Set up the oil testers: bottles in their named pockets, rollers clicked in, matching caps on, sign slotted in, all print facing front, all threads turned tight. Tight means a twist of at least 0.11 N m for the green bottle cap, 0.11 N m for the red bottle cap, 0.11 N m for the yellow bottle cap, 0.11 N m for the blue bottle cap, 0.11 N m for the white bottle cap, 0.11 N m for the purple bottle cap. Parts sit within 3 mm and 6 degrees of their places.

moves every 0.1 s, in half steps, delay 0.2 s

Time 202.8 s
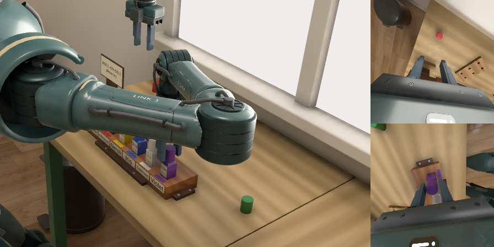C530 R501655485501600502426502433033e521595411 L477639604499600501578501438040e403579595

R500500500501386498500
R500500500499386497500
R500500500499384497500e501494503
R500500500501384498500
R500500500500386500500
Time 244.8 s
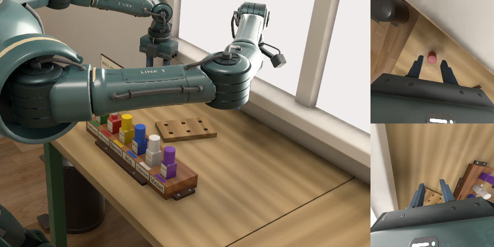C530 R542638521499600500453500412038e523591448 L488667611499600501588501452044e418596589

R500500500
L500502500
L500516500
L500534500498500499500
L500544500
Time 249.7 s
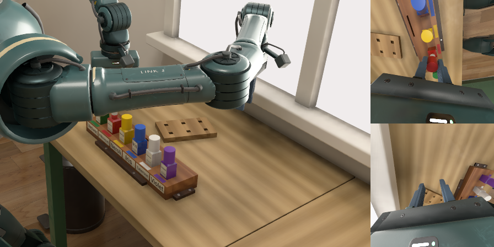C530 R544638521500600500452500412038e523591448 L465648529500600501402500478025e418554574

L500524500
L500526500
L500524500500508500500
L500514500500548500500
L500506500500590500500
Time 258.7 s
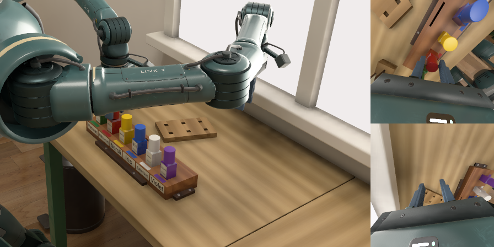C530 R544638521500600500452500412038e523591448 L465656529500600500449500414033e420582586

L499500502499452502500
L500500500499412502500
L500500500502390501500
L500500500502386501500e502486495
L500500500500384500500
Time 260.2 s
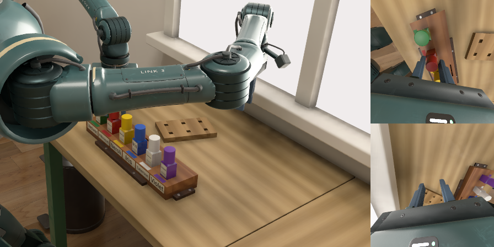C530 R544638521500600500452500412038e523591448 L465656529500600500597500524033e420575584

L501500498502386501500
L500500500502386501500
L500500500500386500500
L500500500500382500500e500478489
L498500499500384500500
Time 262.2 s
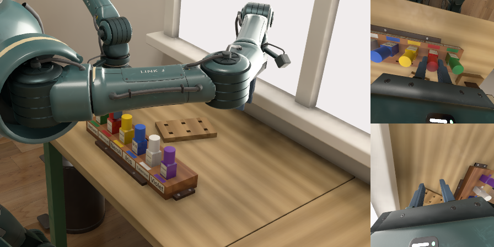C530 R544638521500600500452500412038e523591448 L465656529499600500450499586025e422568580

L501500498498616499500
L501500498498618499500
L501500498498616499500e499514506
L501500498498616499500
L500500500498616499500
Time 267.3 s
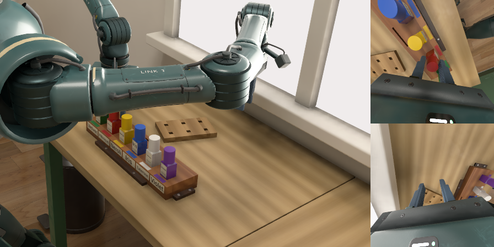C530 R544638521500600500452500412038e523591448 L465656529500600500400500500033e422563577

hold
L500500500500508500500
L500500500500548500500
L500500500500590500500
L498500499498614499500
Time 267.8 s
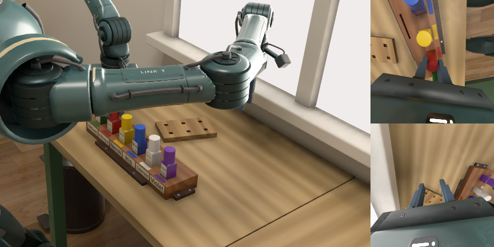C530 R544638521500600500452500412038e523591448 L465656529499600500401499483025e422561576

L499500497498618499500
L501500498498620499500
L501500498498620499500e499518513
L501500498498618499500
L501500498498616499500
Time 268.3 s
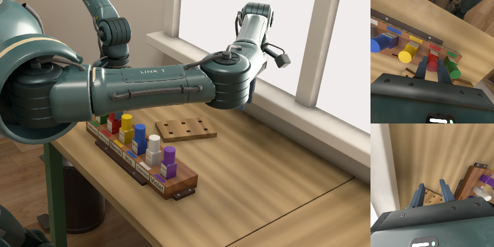C530 R544638521500600500452500412038e523591448 L465656529499600500433499574025e422567580

L501500498498618499500
L500500500498620499500
L501500498498620499500e496516509
L501500498498620499500
L501500498498618499500
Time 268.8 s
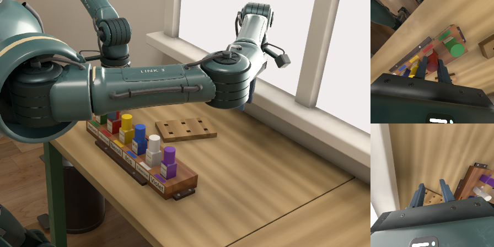C530 R544638521500600500452500412038e523591448 L465656529499600500531500595025e421572582

L501500498498620499500e496512509
L501500498497620501500
L501500498497618501500
L499500497497618501500
L499500497496618498500e495510507
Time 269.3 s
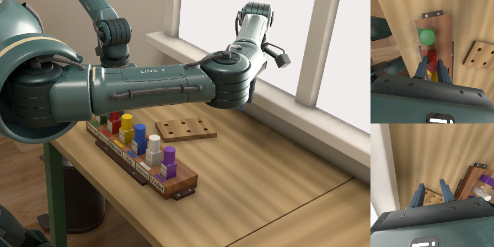C530 R544638521500600500452500412038e523591448 L465657529499600501598501519025e421576584

L499500497498620499500
L499500497497618501500
L499500497497620501500
L499500497497620501500e498510504
L500500500498622499500
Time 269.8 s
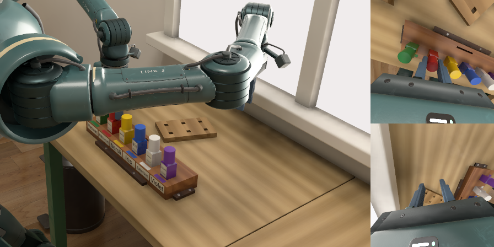C530 R544638521500600500452500412038e523591448 L465657529499600500566501425025e421579585

L504500500499622497500
L507502499497624497500e498508504
L505502498497616497500
L504502495498576499500
L500500496500532500512
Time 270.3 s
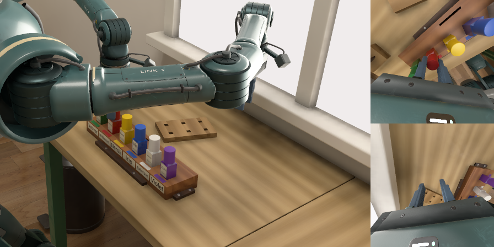C530 R544638521500600500452500412038e523591448 L465657530499600500468500405025e420582586

hold
hold
hold
hold
hold
L500480500
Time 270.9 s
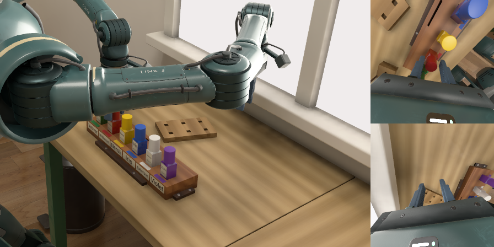C530 R544638521500600500452500412038e523591448 L465657529499600500447500415038e421582586

L500462504498496499500
L498450525498466499500
L493452547500432500491
L492462564500406500500e446472524
L490474572500396500500e445476522
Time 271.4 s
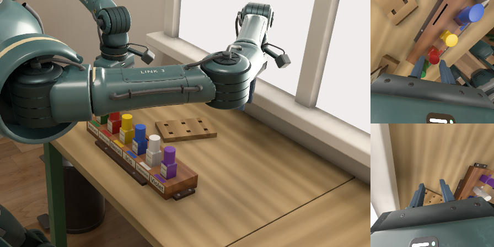C530 R544638521500600500452500412038e523591448 L465649532500600499461499408038e417579588

L489480574499392502500e445482520
L489480574499390502500e446486518
L489480574499390502500e447488516
L489480574502390501500e451488513
L489482574502390501500e454490510
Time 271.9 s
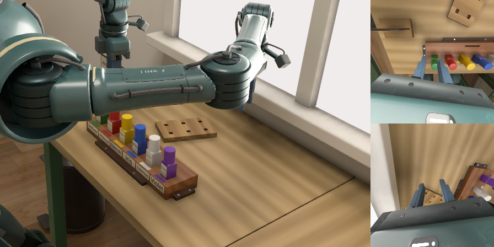C530 R544638521500600500452500412038e523591448 L462642551500600499552499414029e403574593

L489484574499390502500e455490509
L489488574499392502500
L489494574501392503500
L489498574502392501500
L489500570502396501500e472496503
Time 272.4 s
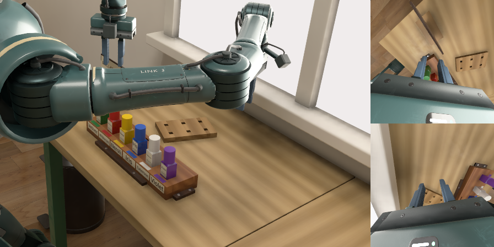C530 R544638521500600500452500412038e523591448 L459638570500600499600500496029e391571596

L492504553502420501500
L496508535502448501500
L497510516502474501500
L499504506
hold
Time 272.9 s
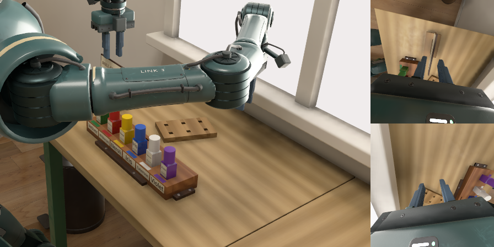C530 R544638521500600500452500412038e523591448 L457639584499600500579501562029e385572597

hold
hold
L497520497499500502500
L495540496
L495550496497498501500
L498546499
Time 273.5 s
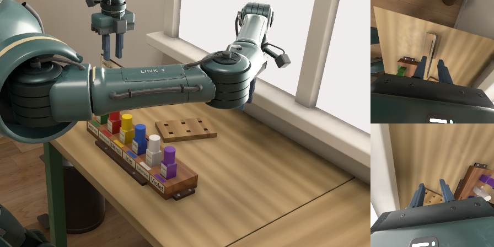C530 R544638521500600500452500412038e523591448 L457642584498600500578501563029e385572598

L500530500
hold
hold
L500498500500500500471
hold
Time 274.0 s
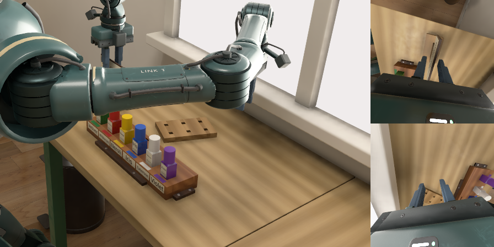C530 R544638521500600500452500412038e523591448 L456650584498600499577502564029e386576599

L500500500
hold
hold
hold
hold
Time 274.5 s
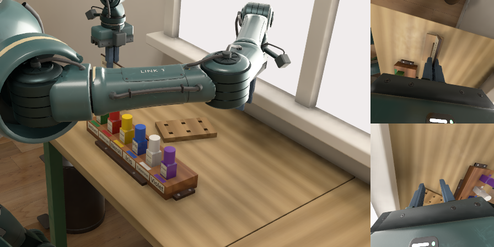C530 R544638521500600500452500412038e523591448 L456650583498600499577502563003e386576599

hold
L500484500
L500464500
L501442498503502499500e495470491
L504436491
L520452461503500499500
L536478428
L546496409
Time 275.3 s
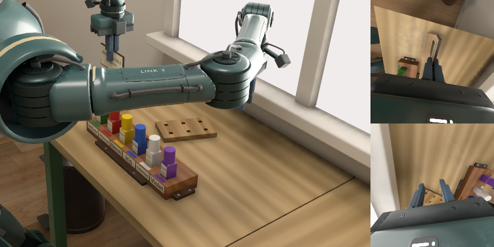C530 R544638521500600500452500412038e523591448 L457640583499600500578501563003e385571597

L549502404e576480472
L548504405
L546504405
L546504405
L546504405
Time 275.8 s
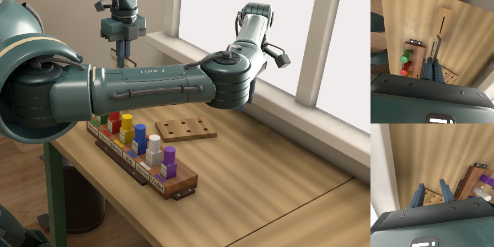C530 R544638521500600500452500412038e523591448 L468637561499600501577500563003e401566591

L547504407
L548504405501502498500e574494441
L545504406e569494436
L544502410e565498437
L537504427498500499500e551504448
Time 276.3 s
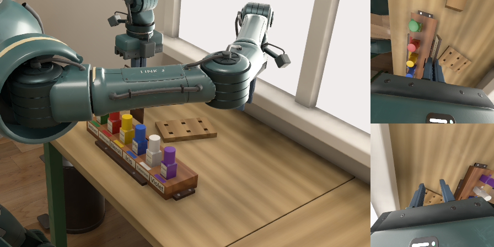C530 R544638521500600500452500412038e523591448 L480638537499600501578500563003e421565579

L524504450
L513506475
L506508492
hold
hold
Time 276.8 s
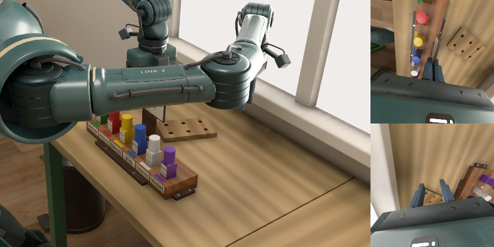C530 R544638521500600500452500412038e523591448 L488639520499600501578500563003e433565567

hold
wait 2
L497506501
L497512501
L499514502497500501500
L500514500
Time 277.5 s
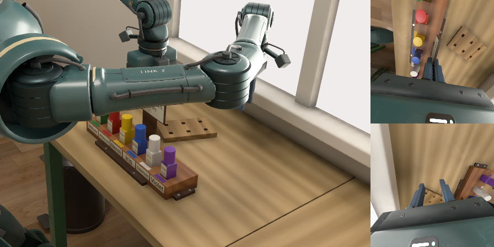C530 R544638521500600500452500412038e523591448 L488641520500600501578500563003e433566567

L500518500
L500526500
L500536500
L500544500
hold
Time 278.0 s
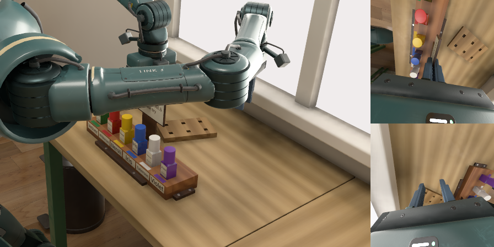C530 R543638521500600501452500412038e523591448 L488642520500600500578500563003e433567568

L497532501
hold
L498502499502500501500
hold
L499504502
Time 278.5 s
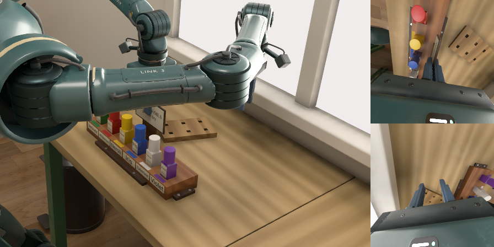C530 R544638521500600500452500412038e523591448 L488648520500600500578500562003e434570568

L497506501
hold
L499508502503500503500
hold
hold
L497508501502500501515
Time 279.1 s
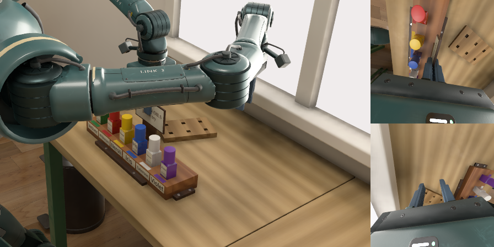C530 R544638521500600500452500412038e523591448 L488648520500600500578500562003e434570568

hold
hold
hold
hold
hold
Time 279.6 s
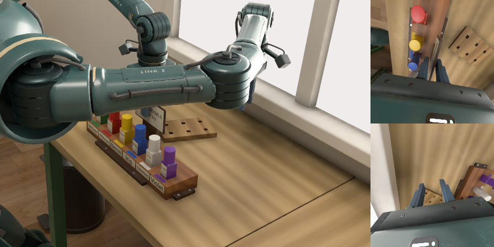C530 R544638521500600500452500412038e523591448 L488649520499600501578500562018e435570568

L500484500
L500464500
L496440505
L491426511499500502540
L479426528500500500540
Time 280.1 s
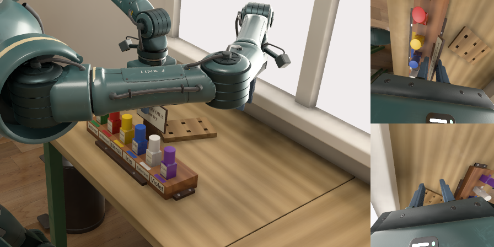C530 R544638521500600500452500412038e523591448 L488645520500600501578500562018e434569567

L469436541500500500540
L468454538500500500540
L477470527500500500539
L487484514
L496494505501500503500
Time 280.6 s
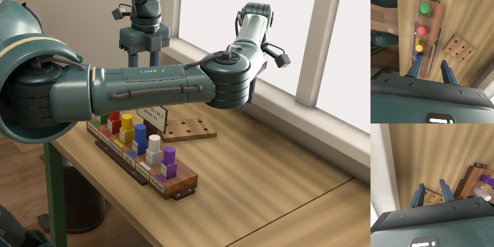C530 R544638521500600500452500412038e523591448 L482629527500600500578500563050e425561573

L500500500
hold
hold
hold
hold
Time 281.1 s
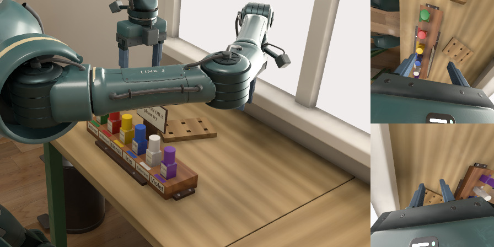C530 R544638521500600500452500412038e523591448 L481627529499600501578500563080e423560574

hold
hold
hold
hold
hold
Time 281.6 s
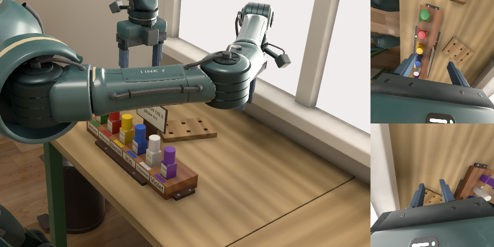C530 R544638521500600500452500412038e523591448 L481627529499600501578500563080e423560574

hold
hold
hold
hold
hold
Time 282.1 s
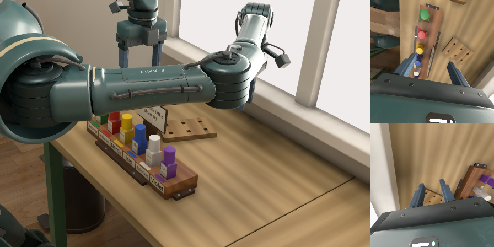C530 R544638521500600500452500412038e523591448 L481627529499600501578500563080e423560574

done
